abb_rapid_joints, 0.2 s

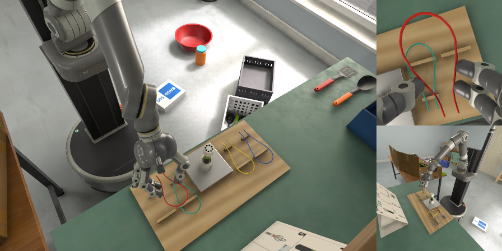R joints -12 28 -17 109 12 26 90, 682 -34 135, 39 -4 -92, -39 -91 -13, 38, tips 0 -32 176, 30 30 178, 0 30 178, -30 98 175. Torso joints 733. Base. Camera 930 -173 841, -43 36 -83, 62 78 2
MoveAbsJ [-11.6,28.4,-17.4,108.5,11.9,25.5,90.3], vmax, fine, tool0;
g_MoveTo 38.3;
Set_thumb [0.0,-31.6,175.5];
Set_index [30.3,30.0,178.0];
Set_middle [0.0,29.9,178.0];
Set_ring [-30.3,98.2,175.5];
Set_torso [733.3];
Set_base [0.0,0.0,0.0];

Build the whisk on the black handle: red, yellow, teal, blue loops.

MoveAbsJ [-13.3,23.6,-15.5,116.4,18.2,9.3,94.1], vmax, fine, tool0;
g_MoveTo 23.5;
Set_thumb [0.0,-25.2,174.4];
Set_index [30.3,24.4,176.8];
Set_middle [0.0,24.4,176.8];
Set_ring [-30.3,99.2,174.5];
